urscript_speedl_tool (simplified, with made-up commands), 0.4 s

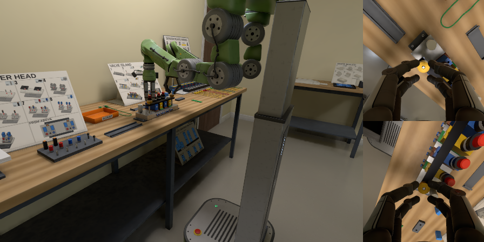R -47 273 1307, 0 100 0, -100 0 5, 17, tips 18 -16 146, 18 17 146, -18 16 146, -18 -16 146. L -165 273 1126, 0 100 0, -22 1 98, 16, tips 19 16 146, 18 -16 147, -18 -16 147, -18 16 146. Base. Camera 397, 1 34 94, 100 -4 0

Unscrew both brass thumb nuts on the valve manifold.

right: speedl(in_tool([0.000, 0.000, 0.011, -0.01, 0.00, 2.12]), a=5)
right: rq_move(226)
right: set_thumb([0.000, 0.006, 0.000])
right: set_index([0.000, -0.005, 0.000])
right: set_middle([0.000, -0.006, 0.000])
right: set_ring([0.000, 0.006, 0.000])
left: speedl(in_tool([0.000, 0.000, 0.010, 0.00, 0.00, 2.12]), a=5)
left: rq_move(227)
left: set_thumb([0.000, -0.006, 0.000])
left: set_index([0.000, 0.008, 0.000])
left: set_middle([0.000, 0.006, 0.000])
left: set_ring([0.000, -0.007, 0.000])
set_base([0.000, 0.000, 0.000])
